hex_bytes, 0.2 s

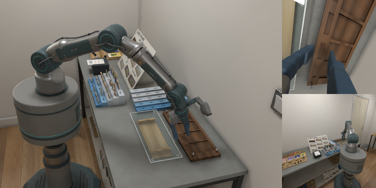R 252 927 1164, 28 95 9, 92 -30 26, 46. Base. Camera 974, 2 52 85, 100 -3 0

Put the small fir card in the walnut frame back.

8028247748008008007E8800800800
